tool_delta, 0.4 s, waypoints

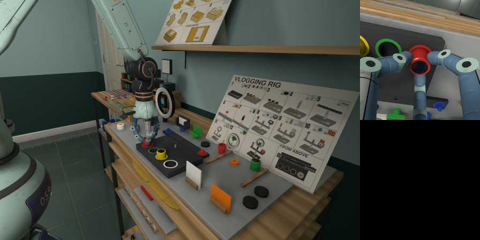R -119 316 637, 0 100 0, -31 0 95, 24, tips 0 -20 146, 17 10 146, -17 10 146. Base. Camera 1195, 0 35 94, 100 -1 0

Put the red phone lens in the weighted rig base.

R500500509500500500485t500519490i476485485m524486484 B500500500
